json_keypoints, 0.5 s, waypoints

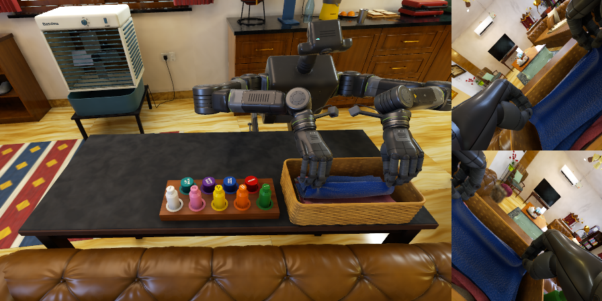R 701 -99 99, 34 -1 -94, 93 18 33, 0, tips 13 47 121, 18 59 126, 3 59 127, -13 50 122, -28 52 109. L 703 96 99, 34 0 -94, -91 22 -34, 0, tips 15 -45 121, 18 -61 126, 3 -56 125, -13 -51 122, -28 -53 109. Base. Camera 1133 -343 572, -77 0 -64, 2 100 -2
{"right": {"points": [659.8, -98.0, 211.6, 691.5, -101.1, 95.5, 710.0, -97.5, 102.2], "thumb": [12.6, 47.2, 121.4], "index": [17.9, 58.5, 126.2], "middle": [2.7, 58.6, 126.6], "ring": [-12.7, 50.3, 121.7], "little": [-28.0, 51.6, 109.5]}, "left": {"points": [662.0, 96.8, 212.0, 694.2, 98.6, 96.0, 712.5, 94.1, 102.7], "thumb": [15.4, -45.4, 121.3], "index": [17.7, -60.5, 126.3], "middle": [3.2, -55.5, 125.0], "ring": [-12.9, -51.2, 121.8], "little": [-27.7, -52.8, 109.5]}, "base": [0.0, 0.0, 0.000]}

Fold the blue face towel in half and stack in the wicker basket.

{"right": {"points": [672.9, -99.2, 183.7, 712.2, -102.0, 70.0, 730.2, -98.2, 77.9], "thumb": [19.2, 71.5, 107.8], "index": [19.8, 36.9, 117.0], "middle": [4.6, 46.8, 120.6], "ring": [-12.7, 51.1, 121.7], "little": [-27.9, 51.6, 109.5]}, "left": {"points": [674.7, 96.2, 184.7, 714.4, 98.0, 71.0, 732.3, 93.5, 78.9], "thumb": [19.4, -71.5, 107.4], "index": [19.6, -37.1, 116.7], "middle": [4.3, -47.0, 120.8], "ring": [-12.9, -50.2, 121.8], "little": [-27.7, -52.3, 109.4]}, "base": [0.0, 0.1, 0.000]}
